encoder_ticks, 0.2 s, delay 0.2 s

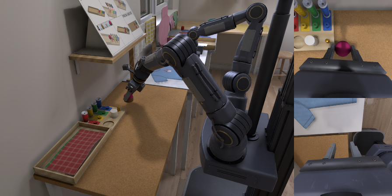R joints -31 -6 -38 115 -25 64 87, 344 -324 892, 9 1 -100, -99 -9 -9, 46. L joints -21 42 10 89 -57 43 -119, 583 9 839, 50 -2 -86, -4 -100 1, 50. Torso joints 363. Base. Camera 104 907 1405, 33 -80 -50, -93 -37 -1
1690,1978,1612,3352,1760,2781,3037,46,1806,2530,2160,3058,1398,2537,698,50,363,0,0,2048

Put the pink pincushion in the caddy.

1690,1978,1612,3352,1760,2781,3037,46,1854,2464,2153,3123,1404,2517,680,45,363,0,0,2048
